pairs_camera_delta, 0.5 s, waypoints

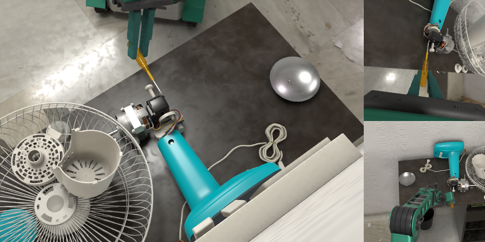R -103 -163 961, -16 78 61, -78 28 -56, 20. Camera 901, 0 -35 -94

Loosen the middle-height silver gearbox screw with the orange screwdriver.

position x=-4 y=+1 z=-1 rotation rx=+20.2 ry=+34.0 rz=-12.0 grip=-20
